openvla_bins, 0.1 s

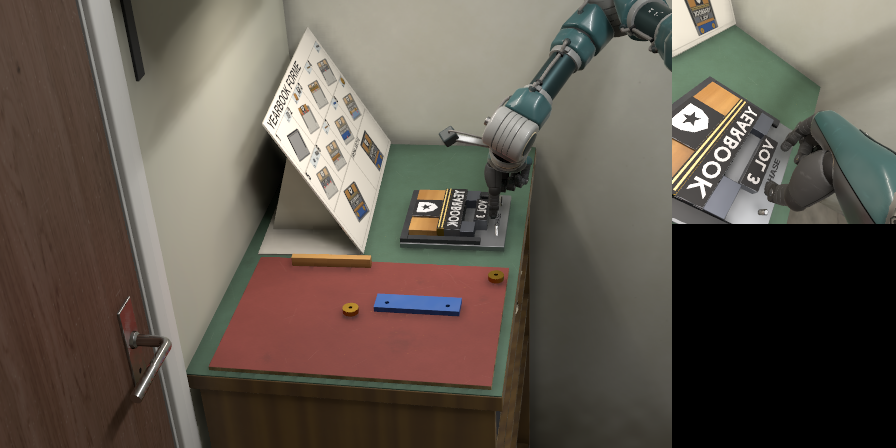R 285 -39 2010, -2 84 54, 19 -53 83, 27, tips 15 17 125, 15 76 126, 6 43 75, -10 41 66, -21 39 60. Base. Camera 1096, -9 -85 -52

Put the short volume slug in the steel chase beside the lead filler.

126 132 131 129 127 130 69 128 128 128 128 128 128 128 128 128 128 128 128 128 128 128 128 128 128
